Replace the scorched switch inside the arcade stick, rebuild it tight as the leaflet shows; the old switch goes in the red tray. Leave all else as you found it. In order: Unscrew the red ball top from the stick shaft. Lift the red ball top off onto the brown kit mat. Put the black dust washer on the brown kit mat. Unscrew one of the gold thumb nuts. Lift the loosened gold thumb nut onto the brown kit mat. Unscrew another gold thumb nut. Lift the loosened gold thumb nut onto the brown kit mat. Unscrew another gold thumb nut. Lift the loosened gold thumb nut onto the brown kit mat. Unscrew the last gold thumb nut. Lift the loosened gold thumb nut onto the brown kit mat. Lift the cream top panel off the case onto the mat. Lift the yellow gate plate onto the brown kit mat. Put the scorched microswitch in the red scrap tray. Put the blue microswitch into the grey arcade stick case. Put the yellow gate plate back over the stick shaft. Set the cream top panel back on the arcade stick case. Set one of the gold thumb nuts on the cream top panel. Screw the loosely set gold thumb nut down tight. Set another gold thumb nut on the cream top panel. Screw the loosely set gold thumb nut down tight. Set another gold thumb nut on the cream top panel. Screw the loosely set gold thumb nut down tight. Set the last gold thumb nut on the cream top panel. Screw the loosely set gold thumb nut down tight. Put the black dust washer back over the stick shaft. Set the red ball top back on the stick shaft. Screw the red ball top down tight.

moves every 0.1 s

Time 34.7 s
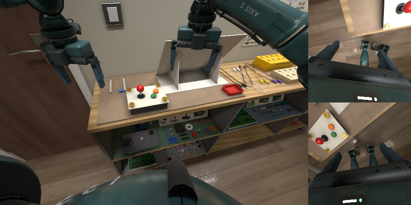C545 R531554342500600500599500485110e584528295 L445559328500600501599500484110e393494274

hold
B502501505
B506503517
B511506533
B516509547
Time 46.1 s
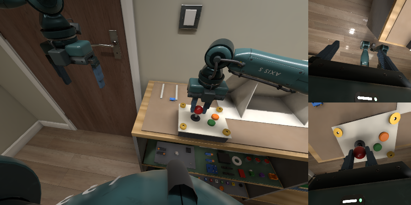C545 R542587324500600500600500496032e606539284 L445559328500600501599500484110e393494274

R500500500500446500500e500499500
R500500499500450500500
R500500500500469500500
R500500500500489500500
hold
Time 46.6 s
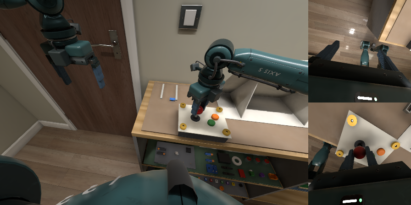C545 R542587324500600500585500552032e606539284 L445559328500600501599500484110e393494274

hold
R500500500500501500514
R500500500500501500508
hold
hold
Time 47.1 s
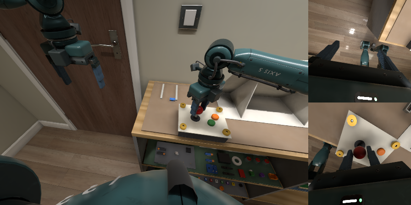C545 R542587324500600500585500552040e606539284 L445559328500600501599500484110e393494274

R500500500500503500500
R500500500500522500500
R500500500500542500500
R500500500500551500500
R500500500500553500500
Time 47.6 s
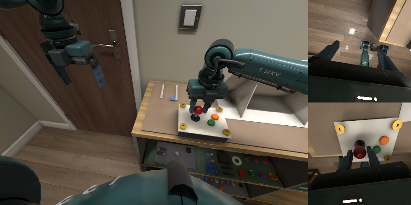C545 R542587324500600500600500491040e606539284 L445559328500600501599500484110e393494274

R500500500500553500500e501496499
R500500500500552500500
R500500500500552500500
R500500500499553500500
R500500500499553500500
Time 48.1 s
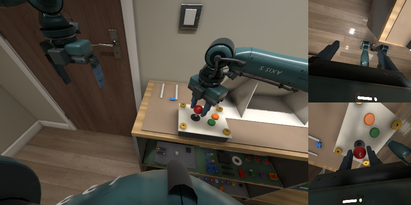C545 R542586324500600500546500411040e606538284 L445559328500600501599500484110e393494273

R500500500500552499500
R500500500500552499500
R500500500500553500500
R500500500500553500500e501495499
R500500500500553499500
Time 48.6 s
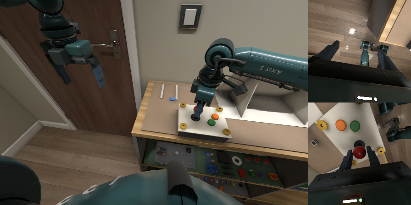C545 R542587324500600499450500414040e606537284 L445559328500600501599500484110e393494274

R500500500500553499500
R500500500500552500500
R500500500500552500500
R500500500500553499500
R500500500500553499500
